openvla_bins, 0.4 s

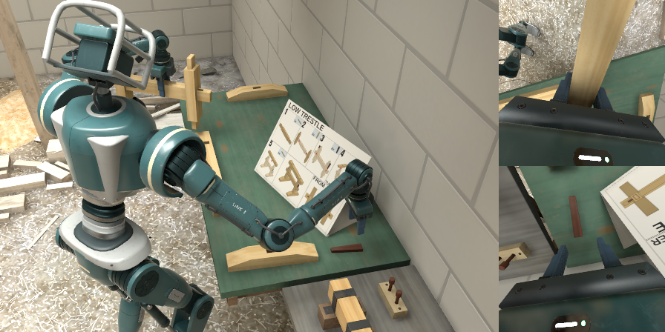R 327 175 1584, 10 75 65, -23 -62 75, 55. L -326 -291 2001, 0 79 62, 31 -58 75, 36. Base. Camera 1220, 0 -79 -61

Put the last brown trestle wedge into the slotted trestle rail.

150 135 135 119 128 154 128 128 128 128 128 128 128 0 128 128 128
